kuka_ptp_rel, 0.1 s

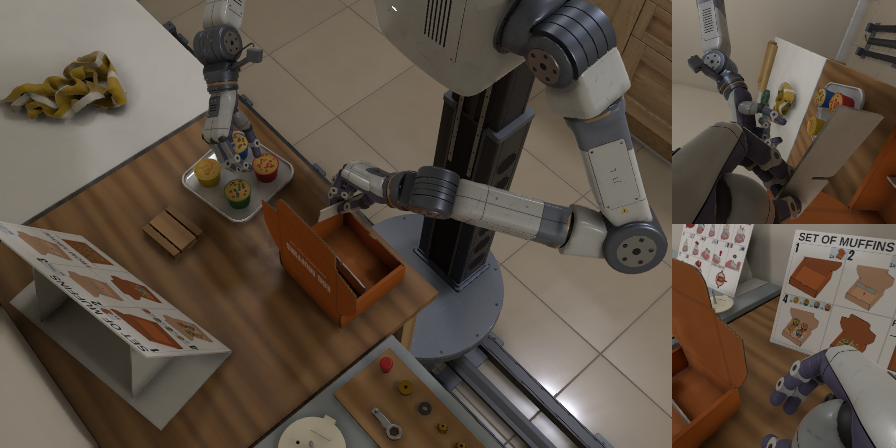R joints -4 65 -35 117 79 -24 9, 371 -185 960, -16 56 -81, 94 35 5, 25, tips 15 27 125, 24 66 125, 6 66 125, -10 40 66, -21 39 60. L joints -6 39 -37 133 48 -47 -66, 324 31 1001, 51 -28 -81, 21 96 -20, 0, tips 15 -40 124, 24 -53 126, 6 -54 125, -10 -42 56, -22 -42 51. Torso joints 876. Base. Camera 830 613 2164, -34 -41 -85, -76 65 0

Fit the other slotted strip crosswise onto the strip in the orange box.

R: PTP_REL {A1 -0.20, A2 -0.28, A3 -0.20, A4 0.49, A5 -5.74, A6 -0.25, A7 -1.22}
R: GRIP(24.8)
L: PTP_REL {A1 -1.56, A2 -1.38, A3 -0.18, A4 -0.42, A5 -4.59, A6 -1.24, A7 2.07}
